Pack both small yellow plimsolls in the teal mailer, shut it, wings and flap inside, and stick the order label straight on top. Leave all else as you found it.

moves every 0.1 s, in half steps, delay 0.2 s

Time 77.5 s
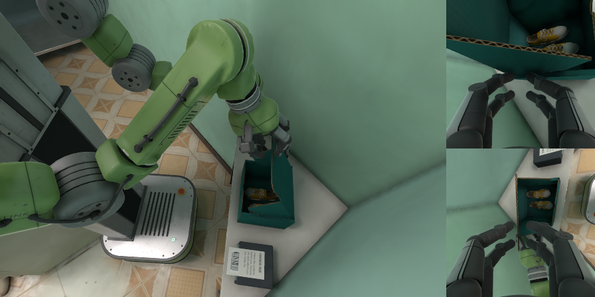C559 R531604313547588494413548511020t518482646i518518646m482518647r482482647e446588281 L550648331546570446421560511017t519516646i518482647m482482647r482518647e444599370

L498510499500498500500t500506503
Lt499508503
Lt499510504
Lt499511504
Lt499513504
R498500499 Lt499513504
Lt499514504
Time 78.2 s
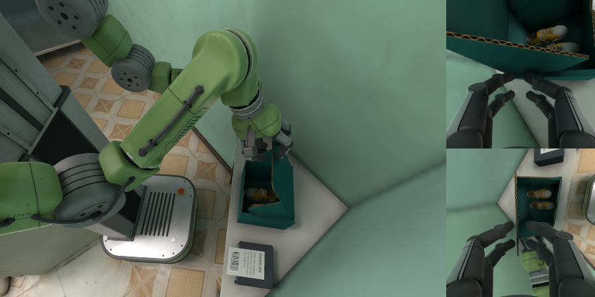C559 R532606312547588494413548511020t518482646i518518646m482518647r482482647e447590281 L550649331547569445421561510014t518513645i518482647m482482647r482518647e444599370

Lt500515505
Lt500516505
Lt500516505
Lt499517505
Rt500504500i500496500m500495500r500505500
Lt499518504
Rt500504501i500496501m500495500r500505500 Lt499518504
Rt500504501i500496501m500494500r500505500 Lt499519504
Rt500504500i500495500m500495500r500500499
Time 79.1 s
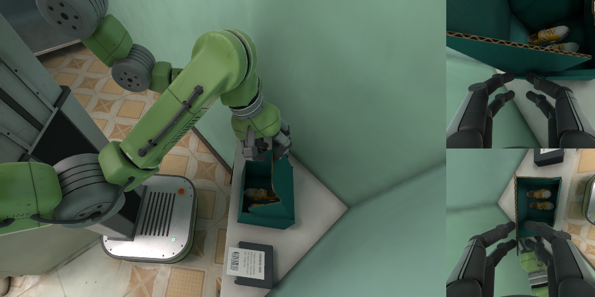C559 R532606312547588494413548511013t518485646i518514646m482514647r482485647e447590280 L550648331547569445422561510017t518515646i518482647m482482647r482518647e444599370

Rt500506500i500494500m500494500r500499500 Lt499519504
Rt500501500i500494500m500494500 L493514500
R498500499i500494500
R496504499499500494500t500503498i500496497m500496497r500505498
R488508499498500483500t500508497i500493496m500493496r500509497
